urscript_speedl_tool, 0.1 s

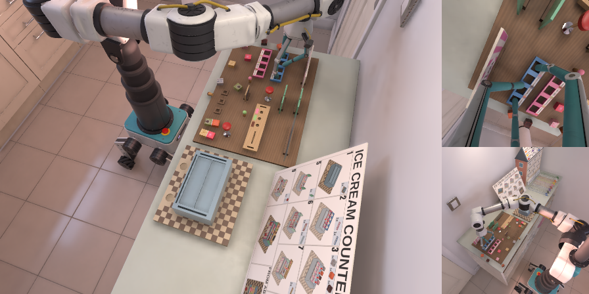R 212 728 712, 0 100 0, -95 -1 32, 77, tips 0 17 189, 51 29 200, -51 29 200. Base. Camera 1615, -3 88 48, 100 4 0

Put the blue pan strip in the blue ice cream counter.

speedl(in_tool([-0.006, 0.000, 0.002, 0.00, 0.00, 0.00]), a=5)
rq_move(155)
set_thumb([0.000, 0.000, 0.000])
set_index([-0.090, -0.039, 0.000])
set_middle([0.090, -0.039, 0.000])
set_base([0.000, 0.000, 0.00])
